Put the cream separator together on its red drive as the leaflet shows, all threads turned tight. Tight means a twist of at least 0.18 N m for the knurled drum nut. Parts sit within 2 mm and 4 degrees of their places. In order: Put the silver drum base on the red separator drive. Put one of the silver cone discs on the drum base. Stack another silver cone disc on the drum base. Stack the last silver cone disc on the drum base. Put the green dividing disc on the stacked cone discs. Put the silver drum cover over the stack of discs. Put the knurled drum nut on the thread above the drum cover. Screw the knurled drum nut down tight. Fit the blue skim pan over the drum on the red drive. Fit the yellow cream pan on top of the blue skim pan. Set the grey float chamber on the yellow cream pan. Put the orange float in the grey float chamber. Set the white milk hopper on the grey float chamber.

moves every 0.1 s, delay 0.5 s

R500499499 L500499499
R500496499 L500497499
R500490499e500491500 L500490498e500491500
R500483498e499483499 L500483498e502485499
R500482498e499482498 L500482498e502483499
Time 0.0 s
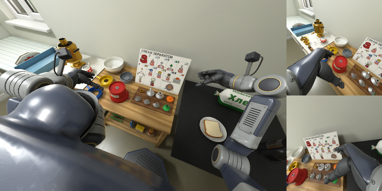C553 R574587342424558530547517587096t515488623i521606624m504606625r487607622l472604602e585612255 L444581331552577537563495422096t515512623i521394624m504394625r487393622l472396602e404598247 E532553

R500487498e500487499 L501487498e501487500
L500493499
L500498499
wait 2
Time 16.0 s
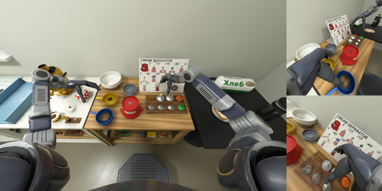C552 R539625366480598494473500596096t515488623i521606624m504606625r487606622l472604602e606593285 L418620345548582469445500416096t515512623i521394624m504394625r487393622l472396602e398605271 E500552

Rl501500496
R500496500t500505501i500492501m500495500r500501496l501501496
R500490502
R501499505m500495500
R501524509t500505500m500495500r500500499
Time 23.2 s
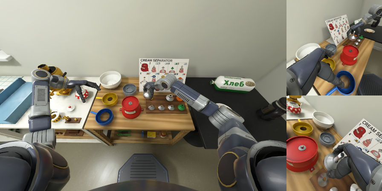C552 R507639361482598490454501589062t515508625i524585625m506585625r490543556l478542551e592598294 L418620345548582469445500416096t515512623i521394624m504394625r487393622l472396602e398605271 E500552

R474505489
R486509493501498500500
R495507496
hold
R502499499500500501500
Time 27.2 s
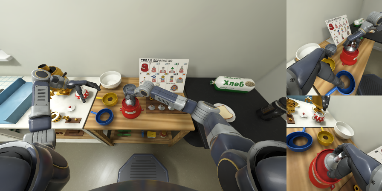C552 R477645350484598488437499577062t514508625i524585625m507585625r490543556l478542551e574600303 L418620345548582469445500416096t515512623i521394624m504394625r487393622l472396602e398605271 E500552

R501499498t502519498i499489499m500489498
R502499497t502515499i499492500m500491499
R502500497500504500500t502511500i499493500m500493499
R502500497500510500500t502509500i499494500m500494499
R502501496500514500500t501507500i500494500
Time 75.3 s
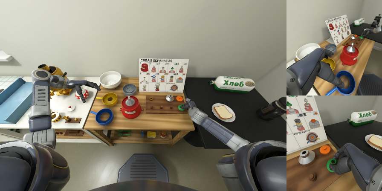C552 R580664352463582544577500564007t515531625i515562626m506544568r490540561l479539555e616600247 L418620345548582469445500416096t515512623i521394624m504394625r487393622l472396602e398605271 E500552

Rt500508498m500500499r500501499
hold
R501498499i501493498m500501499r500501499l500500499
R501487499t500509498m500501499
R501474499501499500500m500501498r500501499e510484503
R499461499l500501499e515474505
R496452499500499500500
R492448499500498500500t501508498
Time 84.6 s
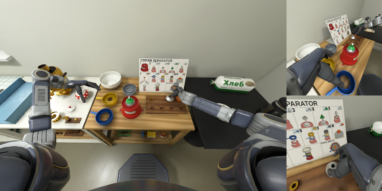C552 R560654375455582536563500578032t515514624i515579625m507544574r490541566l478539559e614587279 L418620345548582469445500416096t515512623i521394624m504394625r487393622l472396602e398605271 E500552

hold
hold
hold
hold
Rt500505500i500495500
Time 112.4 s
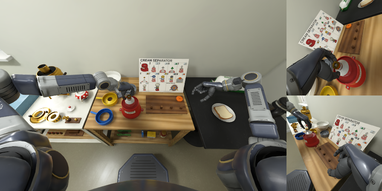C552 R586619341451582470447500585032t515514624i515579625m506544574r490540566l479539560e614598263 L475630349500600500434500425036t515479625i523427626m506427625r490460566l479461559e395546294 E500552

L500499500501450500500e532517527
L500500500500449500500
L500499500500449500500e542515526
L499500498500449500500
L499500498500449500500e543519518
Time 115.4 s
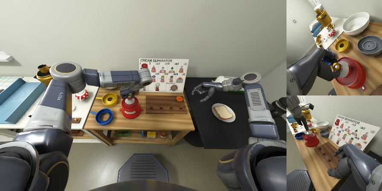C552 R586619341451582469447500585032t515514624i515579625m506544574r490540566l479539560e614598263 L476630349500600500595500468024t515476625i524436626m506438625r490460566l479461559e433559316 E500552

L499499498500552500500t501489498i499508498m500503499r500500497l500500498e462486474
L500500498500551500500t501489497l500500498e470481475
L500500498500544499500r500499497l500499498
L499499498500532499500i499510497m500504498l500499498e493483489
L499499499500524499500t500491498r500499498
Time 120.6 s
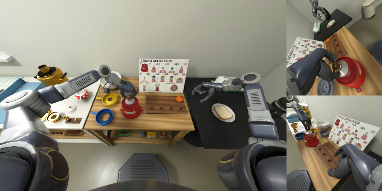C552 R586620341451582469447500585032t515514624i515579625m506544574r490540566l479539560e614598263 L476630350500600500401500483037t515479625i523427626m506427625r490460566l479461560e397573295 E500552

L500500498500469500500
L500499500500469499500e508508508
L500499500500463499500
L500499500500455500500e521517520
L499499500500450500500
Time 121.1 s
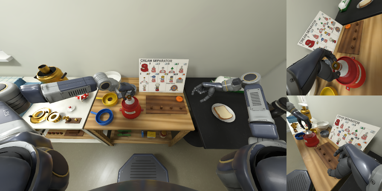C552 R586619341451582469447500585032t515514624i515579625m506544574r490540566l479539560e614598263 L476630349500600500430500428037t515479625i523427626m506427625r490460566l479461560e392560292 E500552

L500499500500448500500e540517529
L500500499500447501500
L499500499500447501500e549515525
L499501498499448500500e548508521
L499501498499448500500e546490520
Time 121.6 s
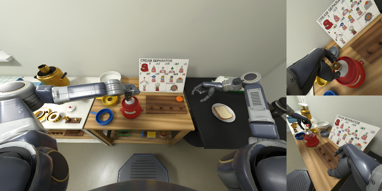C552 R586619342451582470447500585032t515514624i515579625m506544574r490540566l479539560e614598263 L476630349501600500504500400037t515479625i523427626m506427625r490460566l479461560e401567300 E500552

L499500498499447501500e543475518
L499499499500448501500e540470514
L500498499500462500500e528478508
L499498499500482499500
L498499499
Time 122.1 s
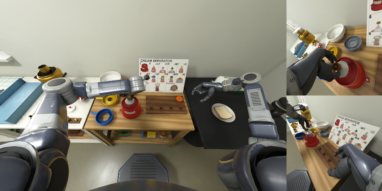C552 R586619341451582470447500585032t515514624i515579625m506544574r490540566l479539560e614598263 L476630349501600500580499439037t515479625i523427626m506427625r490460566l479461560e420572311 E500552

hold
Lt500499500i500502500m500501500
Lt500495500i500506500m500505500
Li500506500e504495501
Lt500495500i500507500m500505500
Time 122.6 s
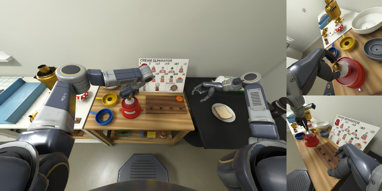C552 R586619341451582469447500585032t515514624i515579625m506544574r490540566l479539560e614598263 L476630349500600500600500501037t515479625i523427626m506427625r490460566l479461560e436562317 E500552

Lt500495500i500507500m500505500
Lt500495500i500507500m500505500
Lt499500500i500501499m500505500
Lt500497499i500504499m500501500
Lt500492498i499506498m500502499r500500499l500500499
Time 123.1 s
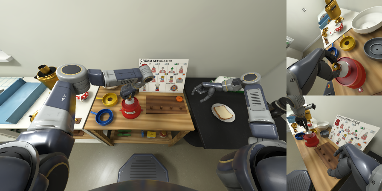C552 R586620341451582470447500585032t515514624i515579625m506544574r490540566l479539560e614599263 L476631349500600500600500500027t515475625i523433626m506432625r490460566l479461560e436561317 E500552

Lt501487497i499508498m500503498r500500497l500500497
Lt501489497i499507498l501500497
Lt501490498r500500497
Lr500500497l501499498
Ll500500498
hold
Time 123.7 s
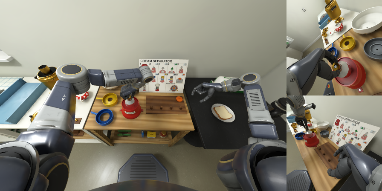C552 R586620341451582469447500585032t515514624i515579625m506544574r490540566l479539560e614599263 L476631349500600500600500500023t515474625i524436626m506435626r490460566l479461559e436561317 E500552

L499499499501514500500r500500497l500500498e496490500
L499499499501535500500e487482498
L499499499500548500500e478480495
L498500498500552500500r500499498l500499498
L498500498500552500500
L499499499500552500500t500489497i499507498
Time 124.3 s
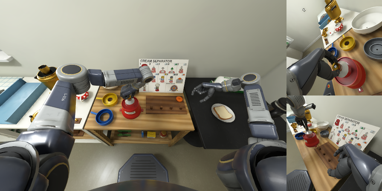C552 R586620341451582469447500585032t515514624i515579625m506544574r490540566l479539560e614599263 L476631349500600500600500500022t515473625i524436626m506435625r490460561l479461555e436561317 E500552

L499499499500552500500i498508498m500504499r500499499l500499499e461486480
L499500499500552500500t500487497i498509498
L499500498500552500500t500488497m500505498r500499499l500499499e463485474
L499500498500551500500r500499499e470479475
L499500498500543499500
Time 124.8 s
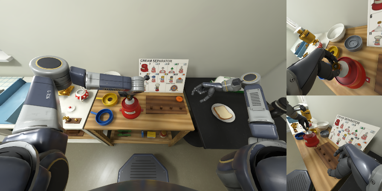C552 R586620341451582469447500585032t515514624i515579625m506544574r490540566l479539560e614598263 L476631349500600500559500420022t516473625i524436626m506435625r490460558l478459552e418550311 E500552

L498500499500531499500
L498500499500523499500t500489497i499510497r499499499e499488495
L499500499500520500500e499494497
L498500499499520500500e496502497
L498500500499520500500
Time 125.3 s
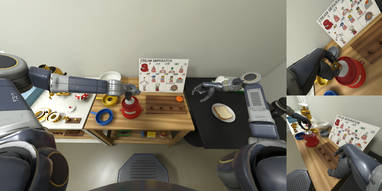C552 R586619341451582469447500585032t515514624i515579625m506544574r490540566l479539560e614598263 L476630349499600500468500405022t516472624i524435626m506435625r490458556l478458551e402540299 E500552

L499500500500521499500
L499500499500521499500
L499500499500522500500
L499500499500523500500t501491498i498507498m500504499
L499499499500529500500t501492498
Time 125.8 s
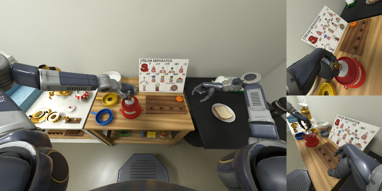C552 R586619341451582469447500585032t515514624i515579625m506544574r490540566l479539560e614598263 L476630349499600501433500426022t515472624i525436626m506435625r490457556l478458551e400537296 E500552

L499500499500538501500e511533510
L499500499500545501500t500492498e522523519
L499500499500549500500
L499500499500552500500e540508529
L499500499501553500500t500490498i499508498r500499500
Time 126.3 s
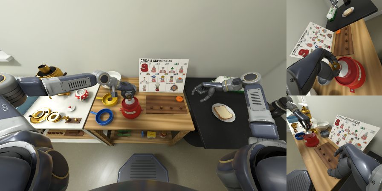C552 R586619341451582470447500585032t515514624i515579625m506544574r490540566l479539560e614598263 L476630349500600501409501458022t515473624i525436626m506435625r490457556l478458551e394555294 E500552

L499499499501552501500t500489498e551496529
L498500498500552501500t500488497i499509497m500505498
L498499499500543501500
L499499499500522500500t501488497
Lt501491498i498507498m500503499
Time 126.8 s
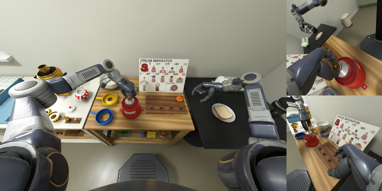C552 R586619341451582469447500585032t515514624i515579625m506544574r490540566l479539560e614598263 L476630349501600500408501540022t516473624i524436626m506435625r490457556l478458551e406567304 E500552

hold
Lt500491498
Lt500495499i499504499m500502499
Lt500499500i500501500m500501500
Lt500501500i500499500m500499500
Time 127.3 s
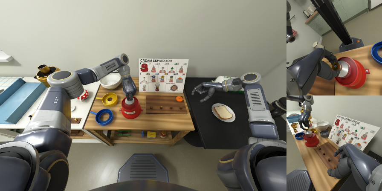C552 R586619341451582469447500585032t515514624i515579625m506544574r490540566l479539560e614598262 L476630349501600500463500593022t516473624i525436626m507436625r490457556l478458551e427566314 E500552

Lt500503500i500498500m500497500
Lt500504500i500496500m500496500
Lt500506500i500492500m500493500r500501502l500501501
Lt500503500i500493499m500495500r500502504l501502503
Li500496499r501504505l501502506
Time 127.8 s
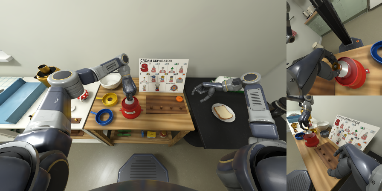C552 R586619341451582469447500585032t515514624i515579625m506544574r490540566l479539560e614598263 L476630349501600500463500593024t516474625i524435626m506435625r490457556l478458551e427566314 E500552

Lr500502506l501501504
Lr500500504
Lr500499503l500500502
Lr500500502
Lr500500502e502507500
L499499498500497500500i499501500r500500502l500500502e498513497
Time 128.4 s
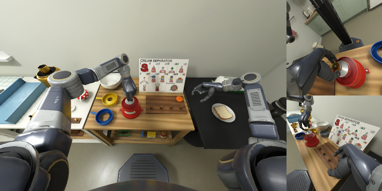C552 R586619341451582469447500585032t515514624i515579625m506544574r490540566l479539560e614598263 L476630349501600500463500593037t515479625i524427625m507428625r490459559l478460554e427566314 E500552

L498500498500479500500e481513492
L498500499500459500500
L498500499500449500500e453512476
L499499499500447500500l501501501
L499499498500447499500e456505470
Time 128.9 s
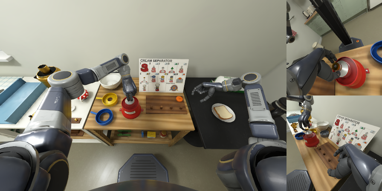C552 R586619341451582469447500585032t515514624i515579625m506544574r490540566l479539560e614598263 L476630349501600500462500593037t515479625i524427625m507427625r490460565l478460558e427569314 E500552

L500499498501448499500
L500500499500451500500e468495473
L500500499500453499500
L499499499500459499500e482479486
L500499498500466499500
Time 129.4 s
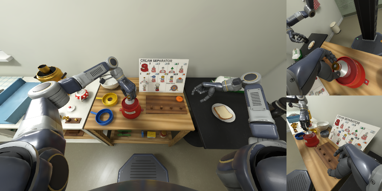C552 R586619341451582470447500585032t515514624i515579625m506544574r490540566l479539560e614598263 L476631349499600500411499546036t515479625i523428625m507427625r490460566l478461559e409574304 E500552

L500499499500469500500e497471501
L500500499500470500500
L500500498500470499500
L500500498500469499500
L499499500500468500500e509508509
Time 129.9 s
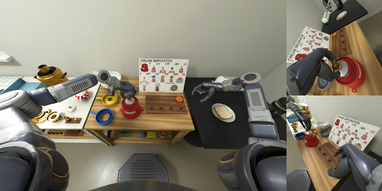C552 R586619341451582469447500585032t515514624i515579625m506544574r490540566l479539560e614598263 L476630350500600500408500460036t515479625i523428625m507427625r490460566l479461560e393569291 E500552

L499499500500462500500
L500499500500455500500e524519521
L500499500500450500500
L500499500501448500500e541517529
L500500500500447500500e545514528
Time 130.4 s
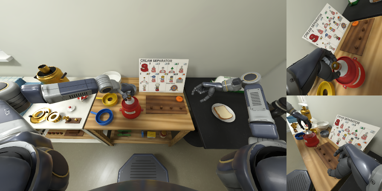C552 R586619341451582469447500585032t515514624i515579625m506544574r490540566l479539560e614598263 L476631349500600500449500414036t515479625i523428625m507427625r490460566l479461560e393561294 E500552

L500500499500447501500
L499500498499447501500e548508521
L499501498499447500500e545487520
L499500498499448500500e542473518
L499499498499449500500e537472513
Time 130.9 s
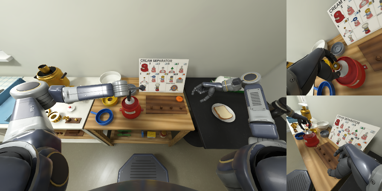C552 R586619341451582469447500585032t515514624i515579625m506544574r490540566l479539560e614598263 L476630349501600501525500403036t515479625i523428625m507427625r490460566l479461560e406569303 E500552

L499498499500463500500e525480507
L499498500500484500500
L498499499500497500500
hold
hold
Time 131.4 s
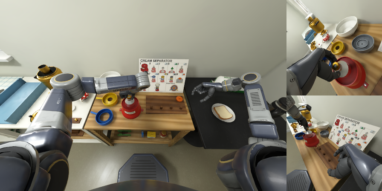C552 R586619341451582469447500585032t515514624i515579625m506544574r490540566l479539560e614598263 L476631349500600500594500467036t515479625i523428625m507427625r490460566l479461560e430567315 E500552

hold
L500500499
hold
L499500499
hold
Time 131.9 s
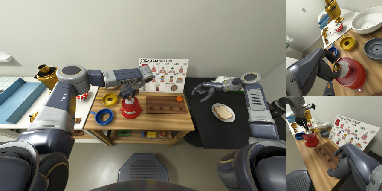C552 R586619341451582470447500585032t515514624i515579625m506544574r490540566l479539560e614598263 L476630349500600500600500500036t515479625i523428625m507427625r490460566l479461560e436562317 E500552

L499500499
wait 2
Le503491501
Le505483502
Lt500495500i500503500m500504500e506485501
Lt500494500i500504500m500505500
L498499499m500505500
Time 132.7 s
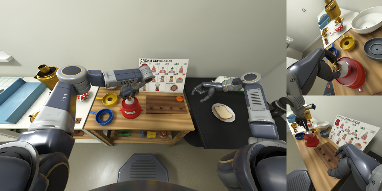C552 R586619341451582469447500585032t515514624i515579625m506544574r490540566l479539560e614598263 L476631349500600500600500500036t515479625i523428625m507427625r490460566l479461560e436562317 E500552

Lt499495500i500504500m500505500
L499499499t499500500i500504500m500505500
Li500504500m500505500
Li500504500m500500499
Lt500493499i500501500m500502499l500500499
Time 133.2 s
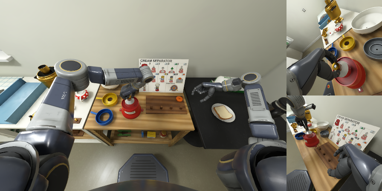C552 R586620341451582470447500585032t515514624i515579625m506544574r490540566l479539560e614598263 L476631349500600500600500500028t516475625i523431625m506431625r490460566l479461560e437557317 E500552

Lt501488497i500501499m500503498r500500498l500499498
Lt501486497i500502499m500505499r500500497l501500497
Lt501490498l501500497
Lt500492498i499504499r500500497l501500497
Lr500500497
Ll500500498
L499499499500503500500r500500497l500500498
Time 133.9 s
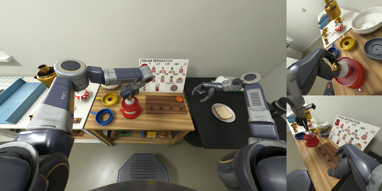C552 R586620341451582469447500585032t515514624i515579625m506544574r490540566l479539560e614598263 L476631349500600500600500500024t515473625i524434625m507435625r490460566l479461559e437557317 E500552

L499499499500522500500e491489498
L498499499501541500500t500491498r500499497l500499498
L498499499501550500500e473482493
L499500499500552500500
L499500499500552500500t500490497r499499499l500499499
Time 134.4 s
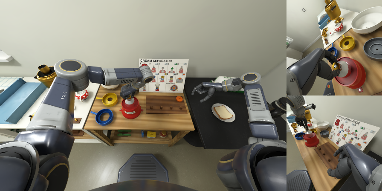C552 R586620341451582469447500585032t515514624i515579625m506544574r490540566l479539560e614598263 L476631349500600500600500499023t515473625i523434625m507435626r490460561l479461555e437557317 E500552

L499499499500552500500t500490498r499499499l500499499
L499500499500552500500t500489497e460486479
L499500499500552500500t500488497i500505499m499506498r500499499l500499499
L499500498500552500500e466484475
L499500498500550499500t499488497r500499499
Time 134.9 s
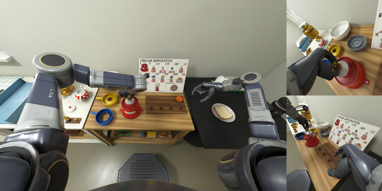C552 R586619341451582470447500585032t515514624i515579625m506544574r490540566l479539560e614598263 L476630350500600501569500427023t516473625i523434625m507435626r491459558l479460553e422548312 E500552

L499500499500538499500t499489497
L499499499500526499500e496488492
L499499499499520500500e499493496
L499500499499519500500e497499497
L499500499500519499500e494506497
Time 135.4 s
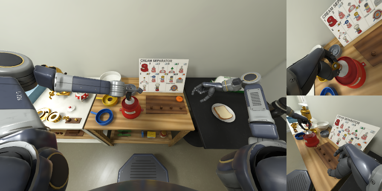C552 R586620341451582469447500585032t515514624i515579625m506544574r490540566l479539560e614598263 L476631349499600500477500403022t516472624i524434625m506435626r490458556l478458551e404540300 E500552

L499500499500520500500e487522496
L499500499500521500500e481540494
L499499499500522500500
L500499499500522500500
L500500499501523500500
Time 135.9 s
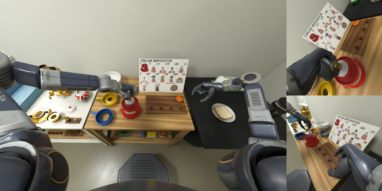C552 R586619341451582469447500585032t515514624i515579625m506544574r490540566l479539560e614598263 L476631349500600500435500424022t516471624i524434625m506435626r490457556l478458551e401537296 E500552

L500499498501531500500
L499499498500539501500e512530511
L499500499500545501500
L500499499500550500500e533514526
L499499498500552500500
